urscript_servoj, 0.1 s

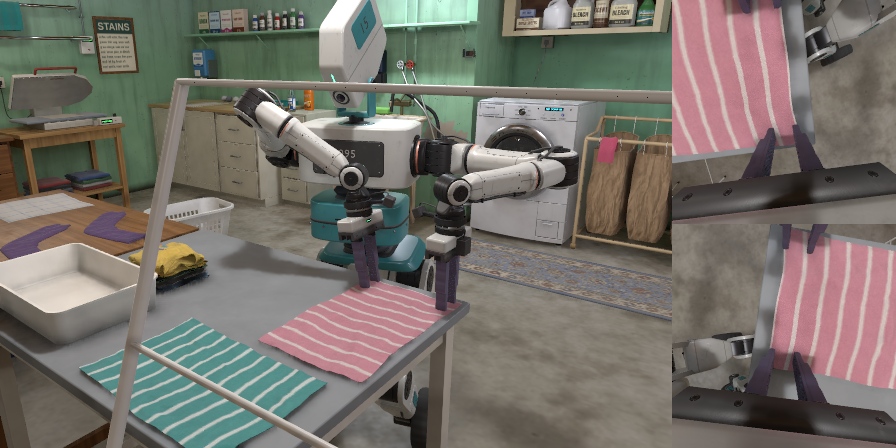R joints 121 -8 -117 102 -66 47 24, 328 122 15, 6 17 -98, 96 -29 0, 33. L joints 97 71 -99 119 -89 87 -59, 384 320 14, 0 0 -100, -96 29 0, 32. Torso joints 213. Base. Camera 1516 498 553, -89 -35 -30, -36 93 -1
servoj([2.1137, -0.1471, -2.0398, 1.7823, -1.1555, 0.8193, 0.4192]) # right
rq_move(189) # right
servoj([1.6894, 1.2466, -1.7262, 2.0810, -1.5589, 1.5106, -1.0331]) # left
rq_move(190) # left
set_torso([0.213])
set_base([0.000, 0.000, 0.0000])

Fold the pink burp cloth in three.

servoj([2.1054, -0.1511, -2.0459, 1.7755, -1.1586, 0.8162, 0.4162]) # right
rq_move(209) # right
servoj([1.6801, 1.2441, -1.7311, 2.0755, -1.5672, 1.5002, -1.0358]) # left
rq_move(210) # left
